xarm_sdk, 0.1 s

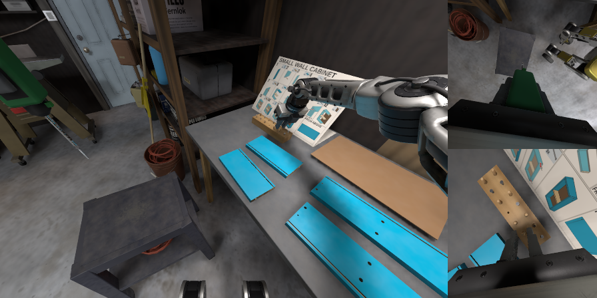R 681 -257 70, 33 6 -94, 18 -98 0, 19. L 360 327 384, 1 1 -100, -90 -43 -1, 42. Base. Head 0 44. Camera 122 0 463, 72 0 -70, 0 -100 0
right.set_servo_cartesian([680.7, -256.8, 70.5, 180.0, -19.8, 10.2])
right.set_gripper_position(149)
left.set_servo_cartesian([359.6, 327.2, 383.5, -179.5, 0.2, -64.5])
left.set_gripper_position(323)
base.move(0.0, 0.0, 0.0)
head.move(0.0, 44.1)

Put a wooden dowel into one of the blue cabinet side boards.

right.set_servo_cartesian([681.7, -256.8, 54.5, 180.0, -19.9, 10.2])
left.set_servo_cartesian([359.6, 327.0, 384.6, -179.5, 0.2, -64.5])
left.set_gripper_position(249)
base.move(-0.2, 0.0, 0.0)
